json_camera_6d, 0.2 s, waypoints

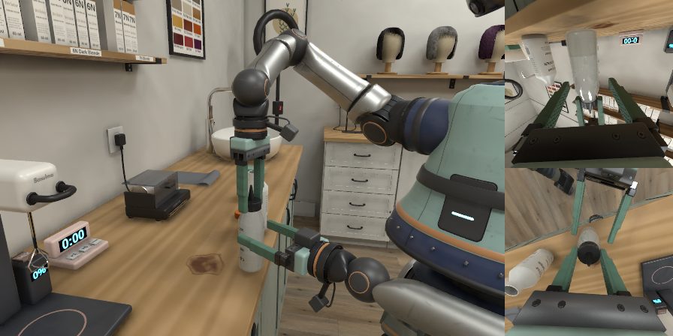R -3 71 657, 0 96 28, -58 23 -78, 41. L 12 130 651, -73 -19 66, -69 20 -70, 76. Camera 411, 1 -96 -27
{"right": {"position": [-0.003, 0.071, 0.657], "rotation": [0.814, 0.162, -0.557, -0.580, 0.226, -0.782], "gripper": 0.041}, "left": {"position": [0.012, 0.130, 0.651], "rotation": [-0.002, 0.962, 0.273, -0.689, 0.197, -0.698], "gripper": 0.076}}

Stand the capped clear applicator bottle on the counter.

{"right": {"position": [-0.023, 0.055, 0.673], "rotation": [0.814, 0.163, -0.558, -0.581, 0.226, -0.782], "gripper": 0.032}, "left": {"position": [0.042, 0.139, 0.623], "rotation": [-0.005, 0.961, 0.277, -0.692, 0.197, -0.695], "gripper": 0.076}}
